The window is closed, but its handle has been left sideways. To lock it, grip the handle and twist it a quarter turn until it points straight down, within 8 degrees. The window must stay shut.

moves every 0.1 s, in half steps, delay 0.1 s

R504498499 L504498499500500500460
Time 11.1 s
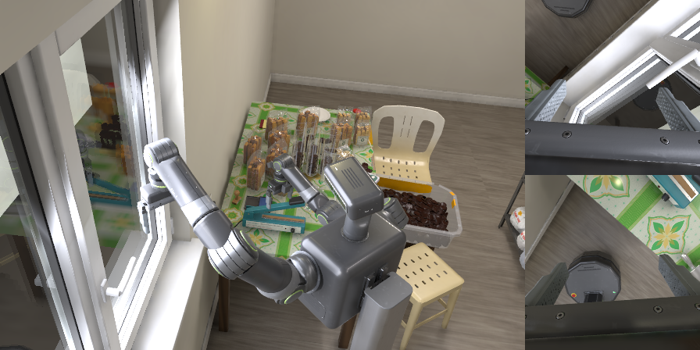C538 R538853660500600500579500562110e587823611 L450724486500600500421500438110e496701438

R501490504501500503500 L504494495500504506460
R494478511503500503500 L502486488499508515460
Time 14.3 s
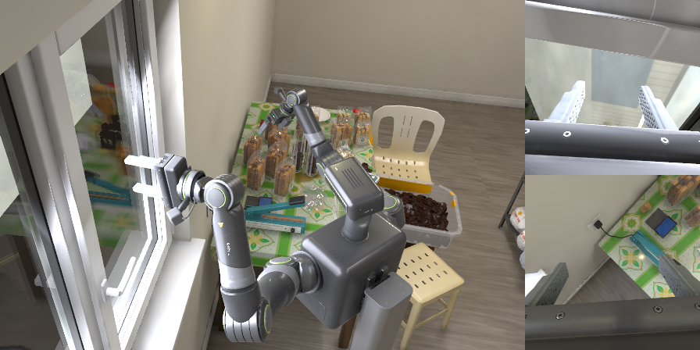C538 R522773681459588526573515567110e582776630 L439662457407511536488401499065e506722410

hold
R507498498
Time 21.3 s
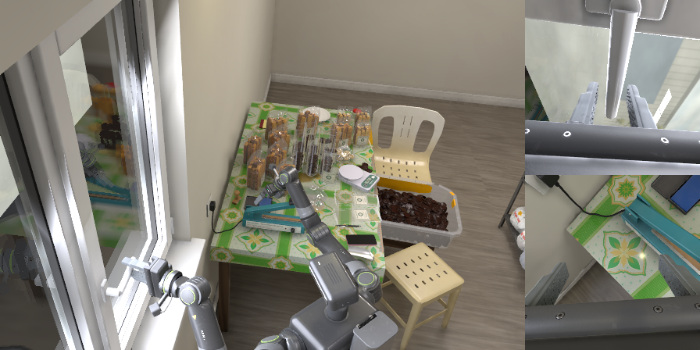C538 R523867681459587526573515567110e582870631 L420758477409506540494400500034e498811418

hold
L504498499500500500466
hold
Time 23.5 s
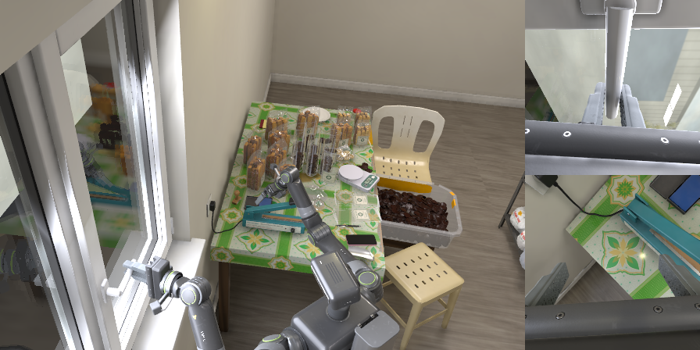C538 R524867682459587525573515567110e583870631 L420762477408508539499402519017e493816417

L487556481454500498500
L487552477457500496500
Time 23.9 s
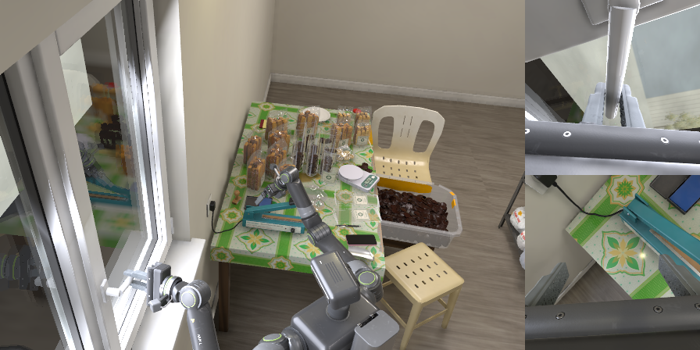C538 R524868682459587525573515567110e582870631 L420768475408515536502410544017e490819416

L488544465459498497500
L490542461459498497500
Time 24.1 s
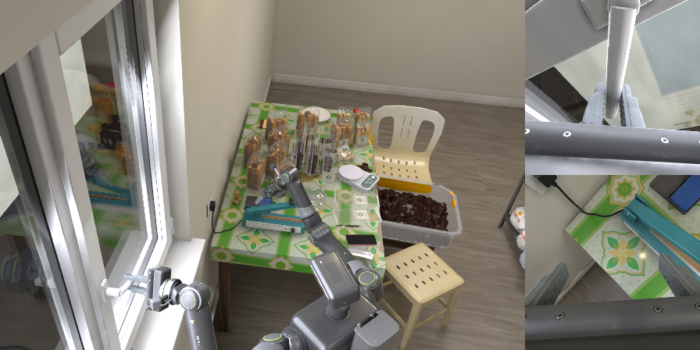C538 R524868682459587525573515567110e582870631 L419771473407520532504420560017e487822416

L489538456458498499500
R497494491 L490536453458496499500
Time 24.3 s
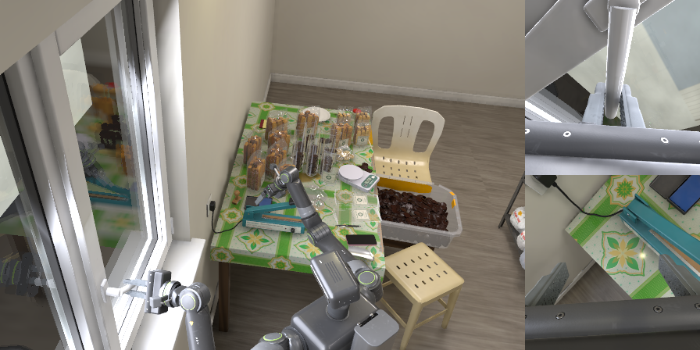C538 R524868682459587525573515567110e582870631 L419774470407523529505430571017e484824417

L492532449458496499500
L492528447458496499500
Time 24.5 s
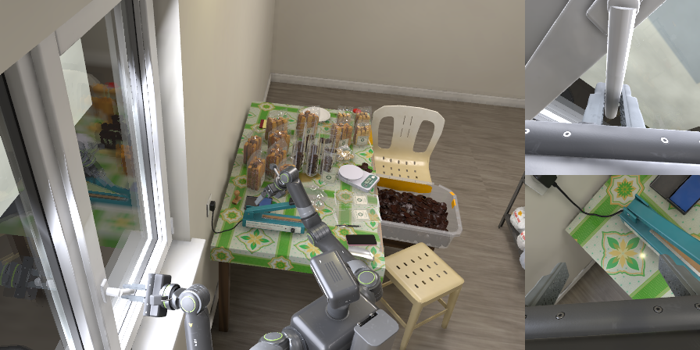C538 R523868682459587525573515567110e582870630 L419776468407525526506438578017e483825417

L493524443458496499500
L494520441458496501500
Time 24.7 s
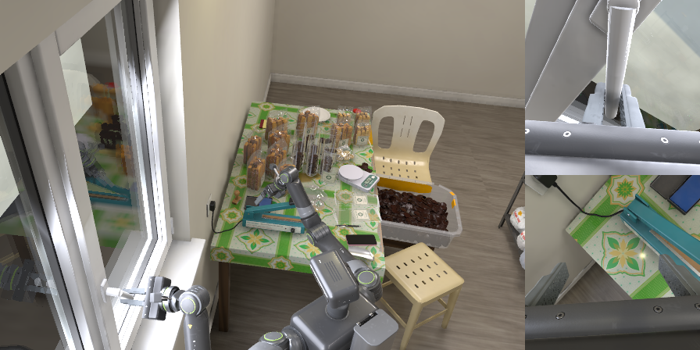C538 R523868682459587525573515567110e582870630 L419778466407528523506450586017e481827418

L495516437458494501500
L496510436460494501500
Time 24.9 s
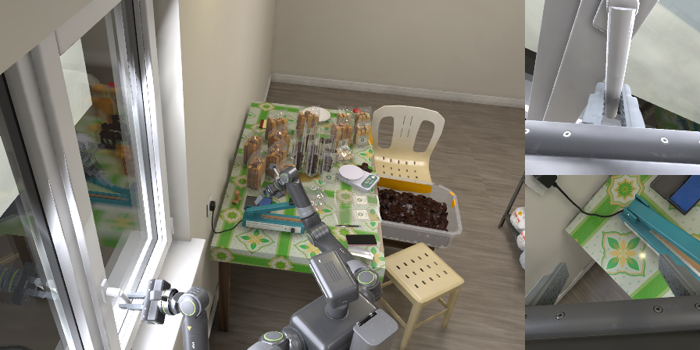C538 R523868682459588525573515567110e582870631 L418779463406529519507464593017e479828418

L496506436459494503500
L495500437463494505500
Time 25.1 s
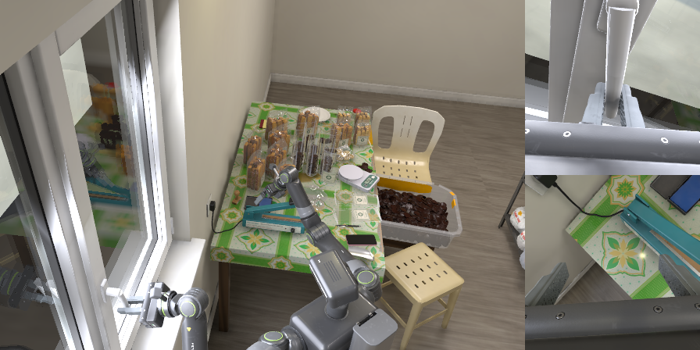C538 R523868682459588525573515567110e583871631 L418781458406531513507482598017e477830419

L496496442469494505500
R503494492 L497494451478494503500
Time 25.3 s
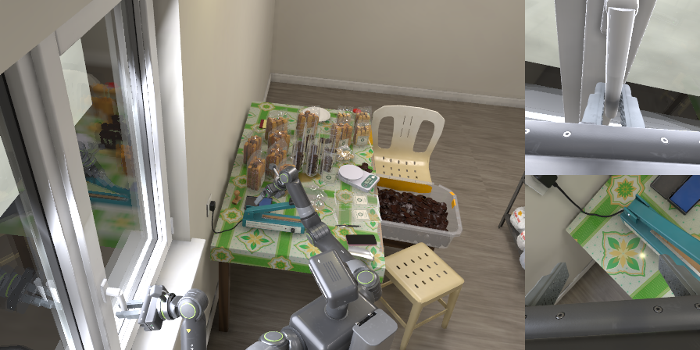C538 R523868682459588525573515567110e583871631 L417781456406532509508493599017e477830419

L497492457486494504500
L498492461492494504500
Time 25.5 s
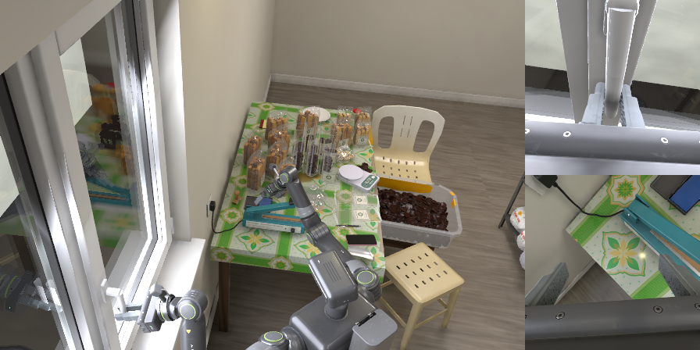C538 R523867682459588525573515567110e583870631 L417781454406532508508498600017e477830419

hold
hold
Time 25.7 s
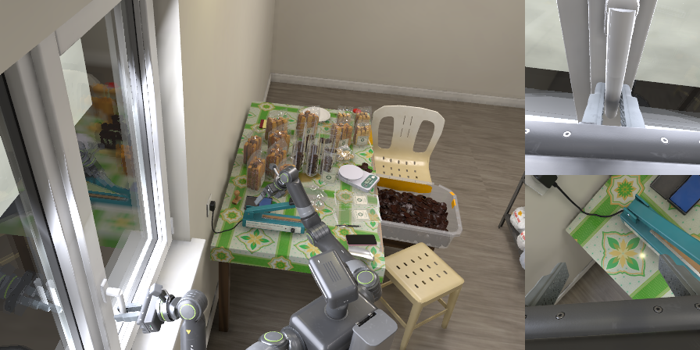C538 R523867682459588525573515567110e583870631 L417781454406532508508499600017e477830419

L504494482499494504521
R501494490 L508496494
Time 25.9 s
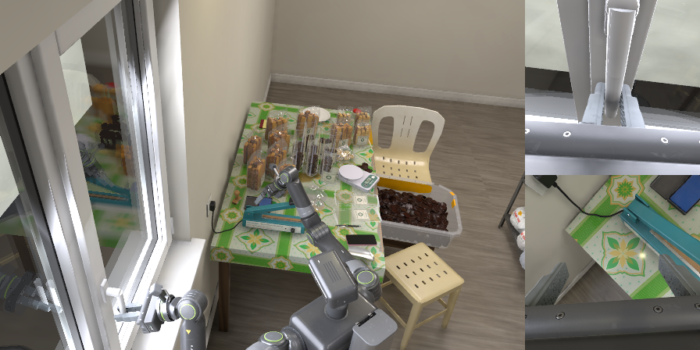C538 R523868682459588525573515567110e583870631 L417781454406532507507499600017e477830419

R501496492 L512496496
L516494495
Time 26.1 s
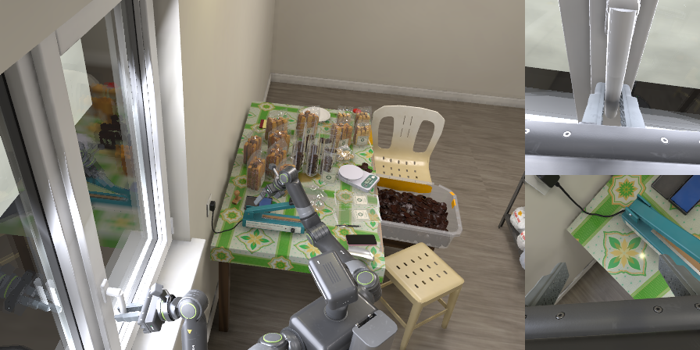C538 R522867680459587526573515567110e582870631 L418781454405531506506498600017e479828418

L537486495
L556482502497500501540
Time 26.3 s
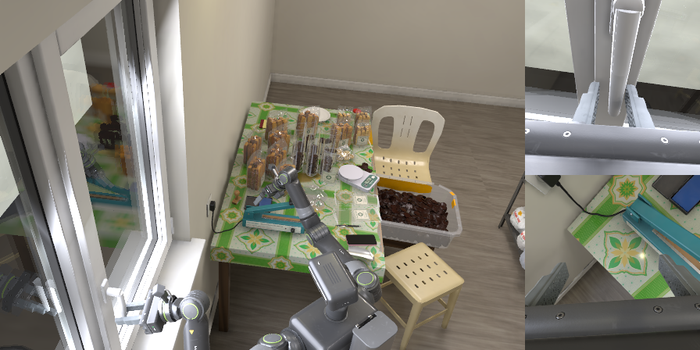C538 R522867680459587526573514567110e582871631 L421780453405531505505499600038e484826416

L573476503497500501537
L578474500
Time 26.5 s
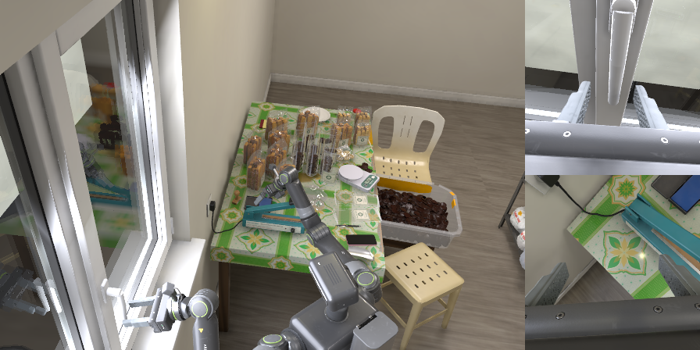C538 R523867681459587526573515567110e583870631 L426778453405531505505500600059e487824414

L568478499
L549484497
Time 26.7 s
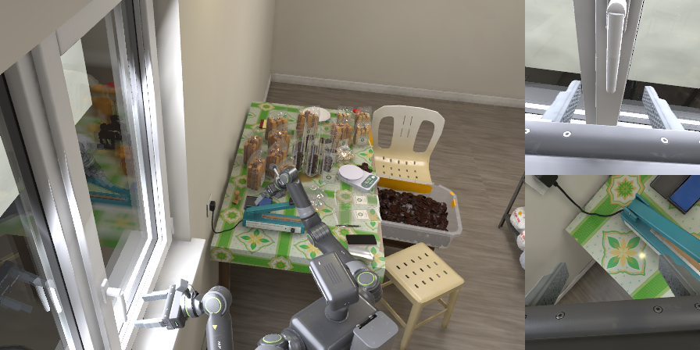C538 R523867681459588526573515567110e583870631 L435775454405530505505500600075e497820412

R501498498 L525492495
R501498498 L508498494
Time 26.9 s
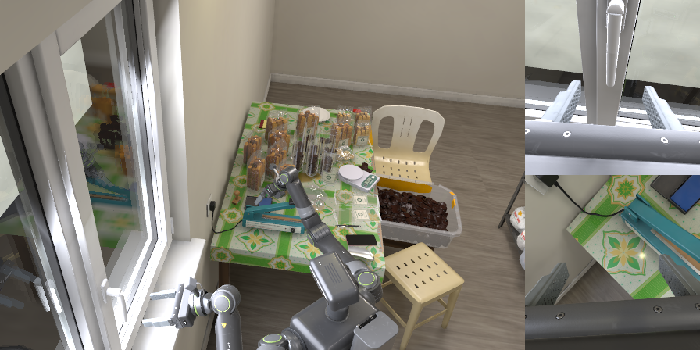C538 R523867681459587526573515567110e582870631 L439774453405531505505500600075e503817411

hold
L503498499
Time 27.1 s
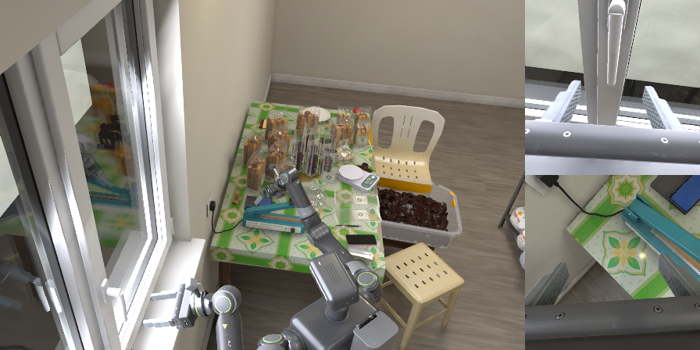C538 R523867681459588526573515567110e582870631 L439774453405531505505500600075e503817411

hold
hold
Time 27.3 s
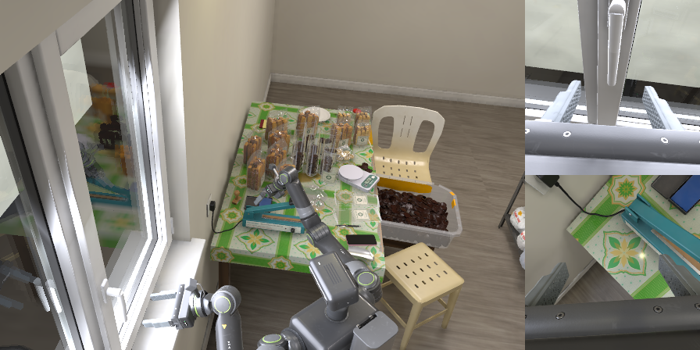C538 R523867681459587526573515567110e582870631 L439774453405531505505500600075e503817411

hold
hold
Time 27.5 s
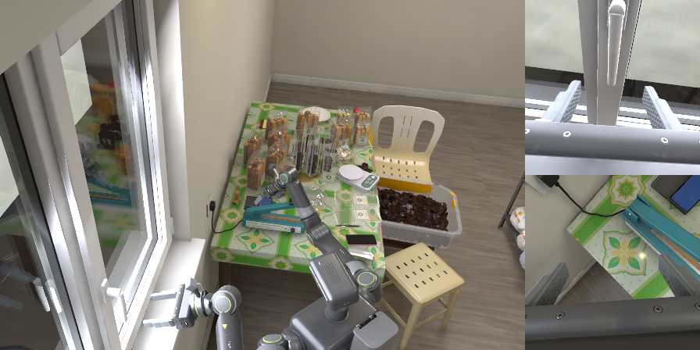C538 R523867681459587526573515567110e582870631 L439774453405531505505500600075e503817411

hold
hold
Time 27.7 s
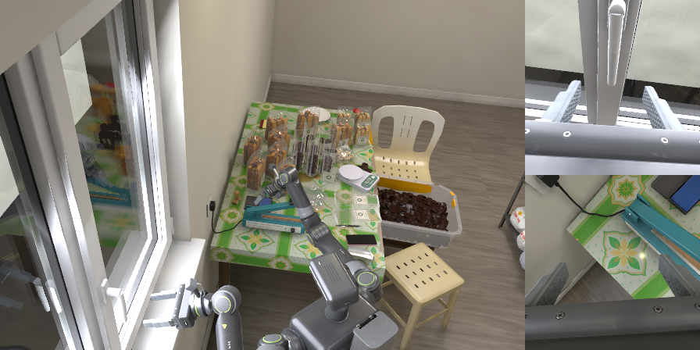C538 R523867681459587526573515567110e582870631 L439774453405531505505500600075e503817411

hold
hold
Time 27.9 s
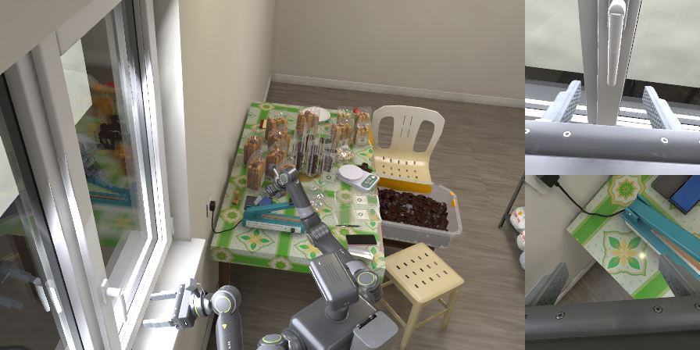C538 R523867681459587526573515567110e582870631 L439774453405531505505500600075e503817411

hold
hold
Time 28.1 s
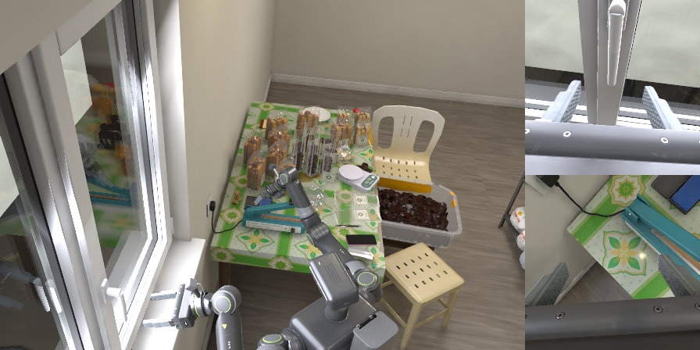C538 R523867681459587526573515567110e582870631 L439774453405531505505500600075e503817411

done
